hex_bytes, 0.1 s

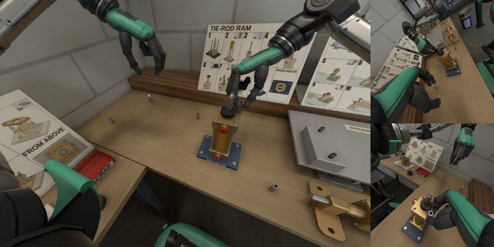R 142 211 283, -10 94 -33, -97 -1 25, 9, tips 15 34 125, 24 58 126, 6 58 126, -10 40 66, -22 39 60. L -118 135 362, 1 100 0, -100 1 6, 40, tips 15 -20 125, 23 -74 125, 6 -75 126, -10 -41 66, -22 -39 60. Base. Head 24 36. Camera 1257, -5 71 71, 100 7 0

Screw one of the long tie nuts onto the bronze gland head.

8048008037907FE948FFF80E8817D57F67C27EE7FA7DB7E68017FE7E480A8017E680080080080080080095A800800800800800800800800800800800800800800800800800800800800
